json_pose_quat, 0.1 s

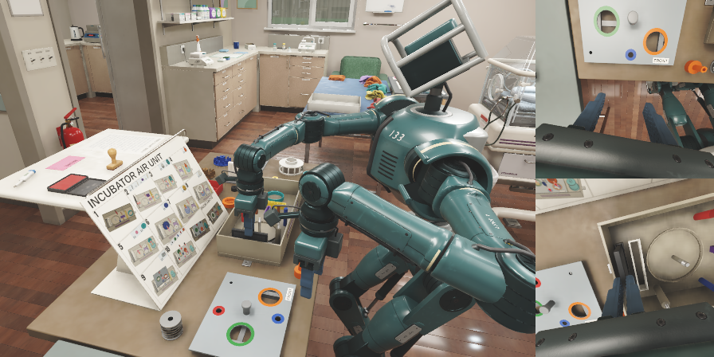R 481 153 94, 1 1 -100, -15 -99 -1, 7. L 325 390 157, 0 1 -100, -34 -94 -1, 60. Base. Camera 373 902 630, 7 -89 -45, -100 -9 2
{"right": {"position": [0.481, 0.153, 0.094], "rotation": [0.004, -0.997, 0.074, -0.006], "gripper": 0.007}, "left": {"position": [0.325, 0.390, 0.157], "rotation": [0.003, -0.985, 0.171, 0.000], "gripper": 0.060}, "base": [0.000, 0.000, 0.000]}

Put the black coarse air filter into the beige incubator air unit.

{"right": {"position": [0.482, 0.153, 0.085], "rotation": [0.000, -0.997, 0.073, 0.000], "gripper": 0.000}, "left": {"position": [0.327, 0.391, 0.156], "rotation": [0.002, -0.985, 0.171, 0.002]}}
